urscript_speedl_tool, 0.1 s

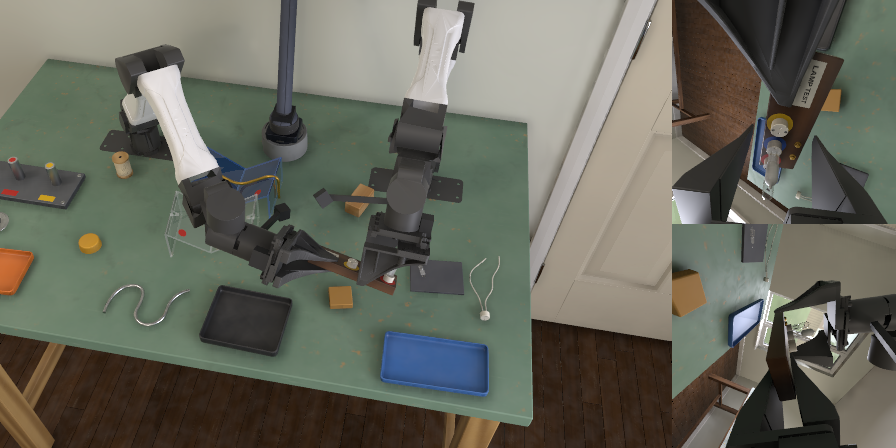R 14 866 666, 93 18 -31, 31 -85 43, 15. L 70 876 661, -14 89 -44, 14 46 88, 75. Camera 1012, 2 76 65, 100 -3 0

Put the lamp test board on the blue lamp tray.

speedl(in_tool([-0.004, -0.001, 0.002, 0.00, 0.00, 0.00]), a=5) # right
rq_move(237) # right
speedl(in_tool([-0.001, 0.006, 0.005, 0.00, 0.00, 0.00]), a=5) # left
rq_move(120) # left
